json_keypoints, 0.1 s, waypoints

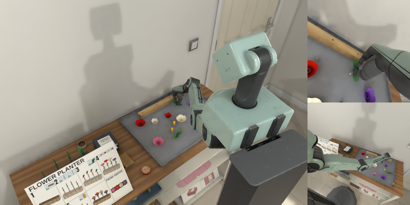R 788 -240 38, 0 1 -100, 99 11 0, 1, tips 19 41 148, 22 71 150, 8 53 82, -13 50 74. Base. Camera -337 438 1215, 68 -30 -67, -41 -91 -1
{"arm": {"points": [788.7, -240.5, 157.5, 777.7, -240.8, 37.6, 799.0, -238.5, 37.5], "thumb": [19.1, 41.2, 148.4], "index": [21.9, 70.7, 149.9], "middle": [8.2, 52.9, 82.5], "ring": [-13.3, 49.9, 73.5]}, "base": [0.0, 0.0, 0.000]}

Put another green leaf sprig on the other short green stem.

{"arm": {"points": [788.2, -239.7, 187.7, 778.7, -241.1, 67.6, 798.9, -238.7, 67.7], "thumb": [19.5, 43.1, 147.8], "index": [22.3, 68.0, 149.1], "middle": [8.2, 52.9, 82.1], "ring": [-13.3, 49.9, 73.4]}, "base": [0.0, 0.0, -0.001]}
